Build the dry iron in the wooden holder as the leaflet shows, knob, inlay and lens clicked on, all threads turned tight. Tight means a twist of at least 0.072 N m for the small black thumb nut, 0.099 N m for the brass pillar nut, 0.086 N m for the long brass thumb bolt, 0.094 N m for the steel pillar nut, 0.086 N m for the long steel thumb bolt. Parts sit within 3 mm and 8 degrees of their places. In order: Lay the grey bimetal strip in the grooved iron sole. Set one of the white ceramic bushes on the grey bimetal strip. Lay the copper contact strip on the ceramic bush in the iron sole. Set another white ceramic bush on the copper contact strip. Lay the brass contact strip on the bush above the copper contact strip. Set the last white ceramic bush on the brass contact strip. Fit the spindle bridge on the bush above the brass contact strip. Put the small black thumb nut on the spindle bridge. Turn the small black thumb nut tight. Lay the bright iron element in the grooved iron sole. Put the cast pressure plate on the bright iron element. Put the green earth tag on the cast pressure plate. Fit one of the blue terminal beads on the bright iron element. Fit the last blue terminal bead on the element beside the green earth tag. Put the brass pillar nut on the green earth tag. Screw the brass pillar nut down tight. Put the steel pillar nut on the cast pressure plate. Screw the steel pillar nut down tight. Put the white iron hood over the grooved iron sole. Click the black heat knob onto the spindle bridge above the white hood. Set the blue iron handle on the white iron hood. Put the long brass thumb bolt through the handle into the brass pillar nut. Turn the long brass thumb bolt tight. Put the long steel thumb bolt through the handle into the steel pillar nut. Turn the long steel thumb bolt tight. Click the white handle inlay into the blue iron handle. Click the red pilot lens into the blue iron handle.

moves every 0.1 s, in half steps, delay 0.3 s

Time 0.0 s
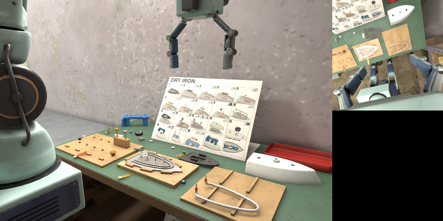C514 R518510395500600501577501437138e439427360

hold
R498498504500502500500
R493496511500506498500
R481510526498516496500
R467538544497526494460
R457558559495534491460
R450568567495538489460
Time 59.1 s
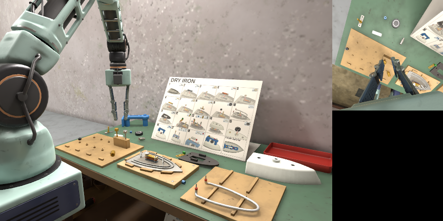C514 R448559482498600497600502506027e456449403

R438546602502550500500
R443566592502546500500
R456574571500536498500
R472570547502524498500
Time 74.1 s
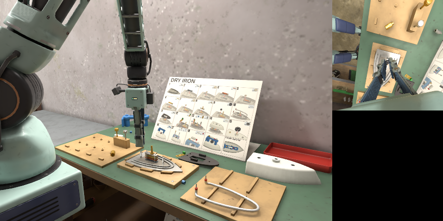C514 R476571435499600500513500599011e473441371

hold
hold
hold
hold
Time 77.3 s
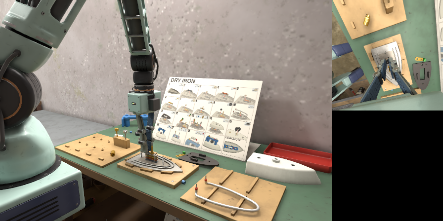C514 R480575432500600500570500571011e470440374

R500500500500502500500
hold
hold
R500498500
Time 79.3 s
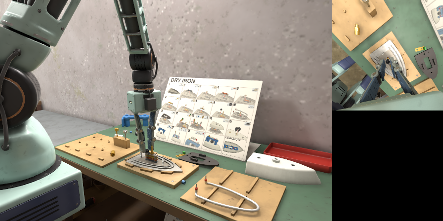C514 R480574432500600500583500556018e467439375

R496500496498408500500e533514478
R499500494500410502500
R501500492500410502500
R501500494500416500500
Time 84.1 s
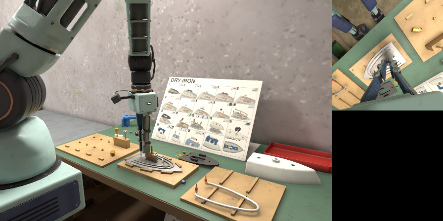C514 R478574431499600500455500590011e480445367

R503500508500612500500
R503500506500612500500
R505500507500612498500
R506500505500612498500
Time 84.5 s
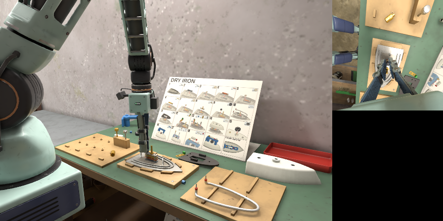C514 R478574433500600500529500596011e472441372

R508500503500612500500e480494516
R508500503500604500500e482496514
R506500501500590498500e483496512
R504500500500558498500
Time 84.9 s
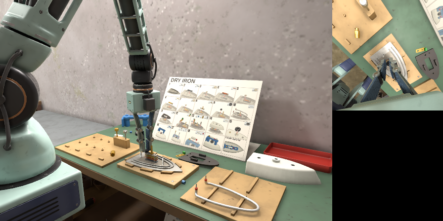C514 R479574434500600500591500540011e465439377

R502500500500522500500
R502500500500504500500
hold
R500500500500500500510
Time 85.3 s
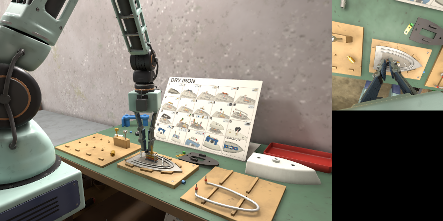C514 R480574434500600500597500477011e462438380

R500500500500500500507
R500500500
hold
hold
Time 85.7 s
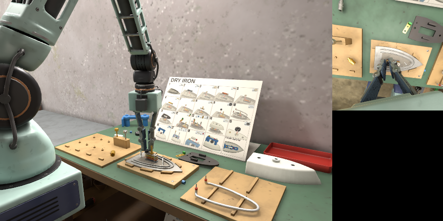C514 R480574434499600500597500475014e462438380

R498500500500474500500
R496500500500440500500
R494500499500414500500
R492500499500398500500
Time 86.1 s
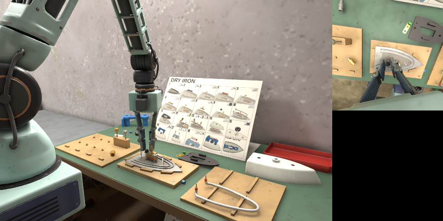C514 R480574434500600500597500477018e462438380

R492500497500388500500
R494500495500386500500
R495500493500388500500
R495502493500388500500
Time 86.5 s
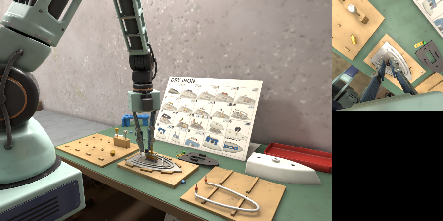C514 R479574434500600500590500545018e466439377

R497502492500388500500
R499500492500388500500e542518471
R501500492500396500500e542520471
R503500494500412502489
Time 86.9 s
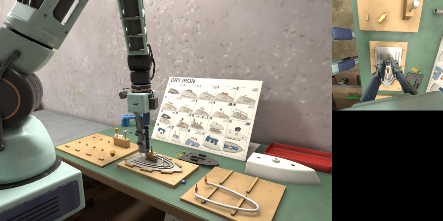C514 R478574433500600500524500597018e472441373

R500500498500442500500
R502500498500476500500
hold
hold
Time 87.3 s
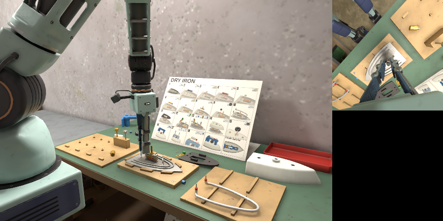C514 R478574431499600500454500589018e480445367

hold
hold
hold
hold
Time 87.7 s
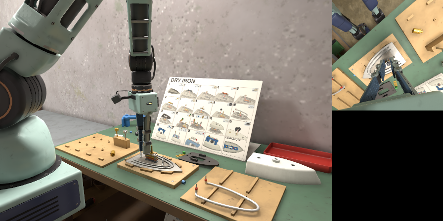C514 R478574431499600500449500586015e481445366

R500500502500524500495
R498500504500560500500
R499500506500588500500
R499500508500604500500
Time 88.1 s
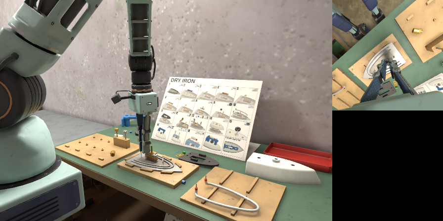C514 R478574431499600500451500587011e481445366

R501500508500610500500
R503500508500612500500
R503500506498612500500
R505500507498612498500
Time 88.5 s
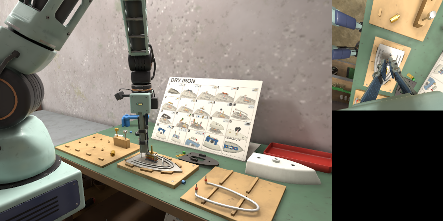C514 R478574433499600500519500598011e475442370

R507500505500610498500
R508500503500612498500
R508500503500604500500
R506500501500590500510
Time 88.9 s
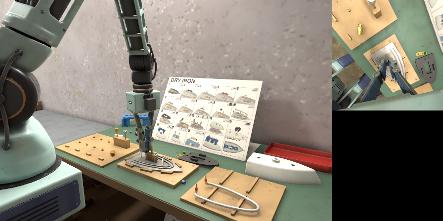C514 R479574434499600500587501550011e467439376

R504500500500558498507
R502500500500524498500
hold
hold
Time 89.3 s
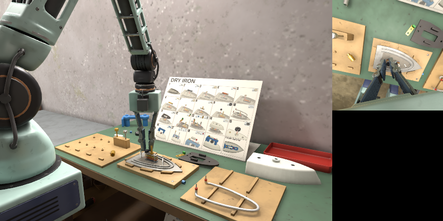C514 R480574434499600500598501480017e462438380

R498500500500474500500
R496500500500440500500e519504488
R494500499500412500500
R494500497500396500500
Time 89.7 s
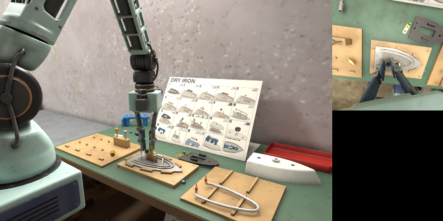C514 R480574434500600500597500477018e461438380

R492500497500390500500
R493500495500388500500
R494500495500388500500
R497500494500388500500
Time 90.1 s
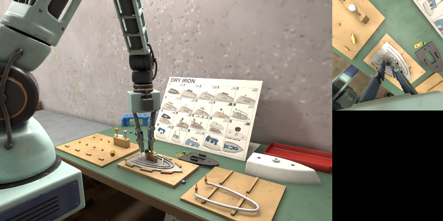C514 R479574434500600500594500535018e466439377

R497502492500386500500e537516472
R499502492500388500500e542520471
R501500492500396500500
R501500494500410500489
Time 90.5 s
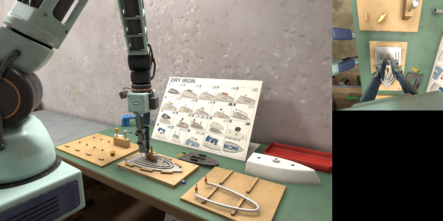C514 R478574433500600500535500594018e471441373

R500500496500440500500
hold
hold
R500500500
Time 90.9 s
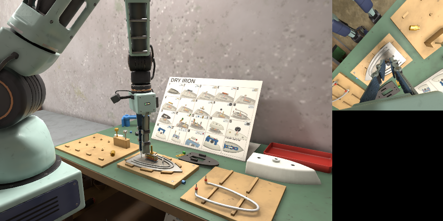C514 R478574431500600500453500588014e479444367

R500500502500526500495
R500500504500560500500
R499500506500586500500
R499500508500602500500
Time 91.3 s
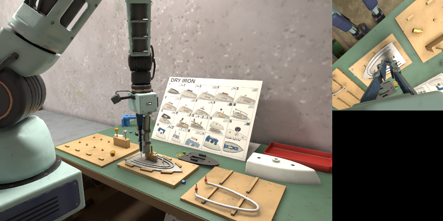C514 R478574431500600500452500588012e480445366

R501500508500610500500
R503500508500614500500
R505500507500612500500
R505500507500612500500
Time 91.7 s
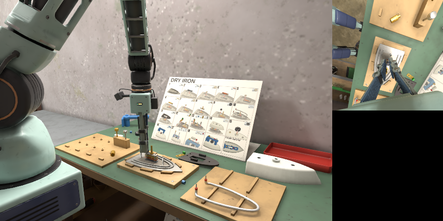C514 R478574433499600500518500598011e474442371

R507500505498614498500
R508500503498614498500
R508500501500604498500e481496512
R508500501500590500500e485496508
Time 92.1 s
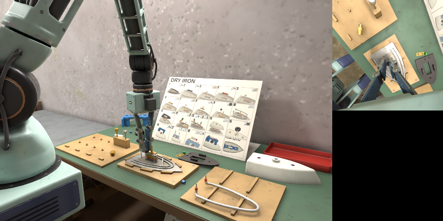C514 R479574434499600500586501550011e467439376

R504500500500558500500e489496507
R502500500500524498500
hold
hold
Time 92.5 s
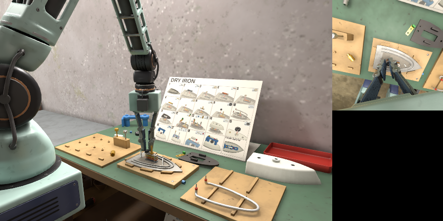C514 R480574434499600500598501480011e463438379

R500500500500498500510
R500500500500500500507
hold
hold
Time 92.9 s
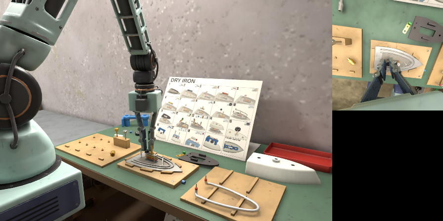C514 R480574434500600500597500475011e462438380

R500500500500488500500
R498500500500458500500
R494502499500426500500
R492502499500404500500
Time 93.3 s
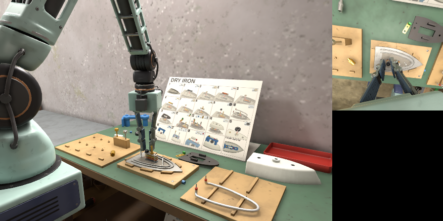C514 R480574434500600500597500476018e462438380

R492500497500392500500
R494500495500388500500
R494500495500386500500
R494500495500386500500
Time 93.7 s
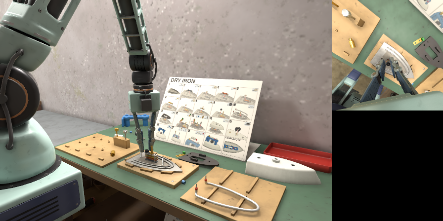C514 R479574434500600500594500534018e465439378

R495500493498388500500e537516474
R499500492498386500500
R501500492500390502500
R501500494500404502500
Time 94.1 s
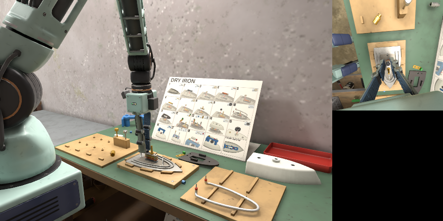C514 R478574433500600500535500594018e470440373

R503500494500426500488
R500502496500460500500
hold
R500500500
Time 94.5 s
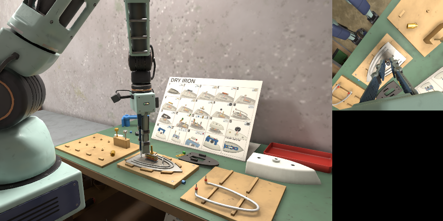C514 R478574432499600500465500594018e479444367

hold
hold
R500500502500510500500
R498500504500542500500
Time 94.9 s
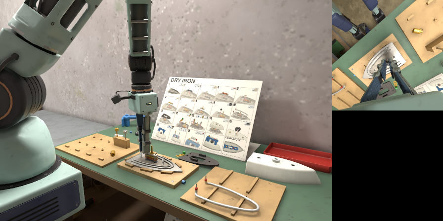C514 R478574431500600500449500586011e480445366

R497500506500574500500
R499500508500596500500
R499500508500608500500
R501500508500614500500
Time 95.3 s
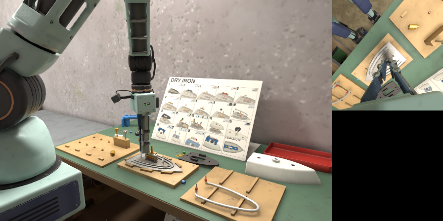C514 R478574431499600500469500595011e479444367

R503500508500614498500
R505500507500612498500
R505500507500612500500
R507500505500612500500
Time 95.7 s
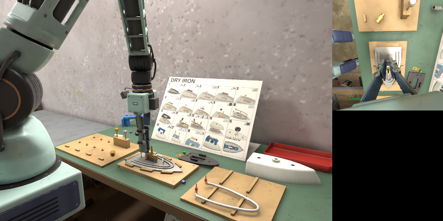C514 R478574433499600500549501587011e472441373

R508500503500610498500
R508500503500596498500
R506500501500574498510e489496509
R504500500500542500507
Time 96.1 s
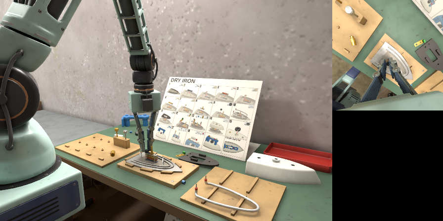C514 R479574434499600500598501520011e465439378

hold
hold
R498500500500488498500
R496500500500458498500
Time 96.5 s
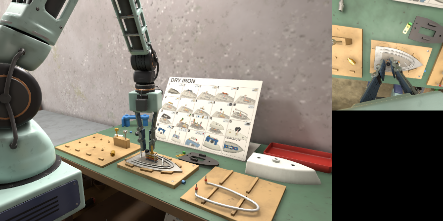C514 R480574435499600500597501474018e462438380

R494500499500426500500
R494500497500402502500
R492500497500392500500
R492502497500388500500
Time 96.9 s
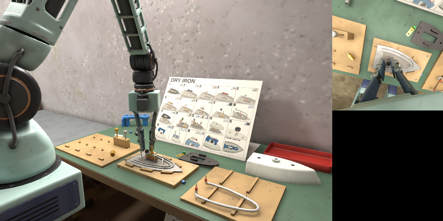C514 R480574434500600500599500488018e463438379

R494500497500388500500
R497500494500388500500
R497500492500386500500e535514474
R497500492500388500500e539518472
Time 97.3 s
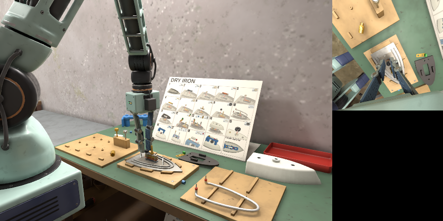C514 R478574434500600500571500571018e468439376

R499502492500392500500
R501500494500404500500
R503500494500426500489
R502500498500458500500
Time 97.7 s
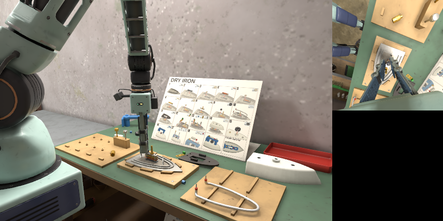C514 R478574432500600500492500600018e475442370

hold
R500500500
hold
R500500500500502500495
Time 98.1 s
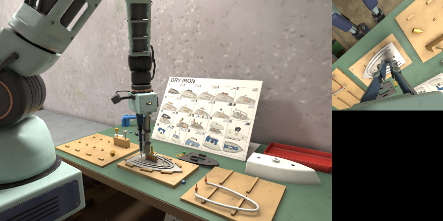C514 R478574431500600500449500586012e480445366

R498500500500512500500
R498500502500542500500
R497500506500572500500
R497500506500596500500
